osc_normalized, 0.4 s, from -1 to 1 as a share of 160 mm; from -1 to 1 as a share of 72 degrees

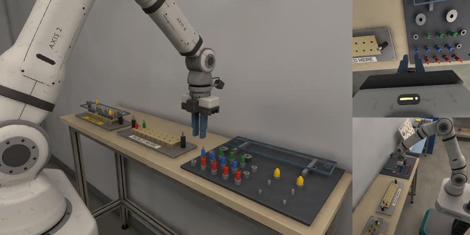R 545 25 96, 0 1 -100, 15 -99 -1, 18. Base. Camera 48 -515 373, 58 76 -29, 80 -61 -1

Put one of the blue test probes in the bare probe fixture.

[0.005, -0.094, -0.092, 0.000, 0.000, 0.000, 0.68, 0.000, 0.000, 0.000]
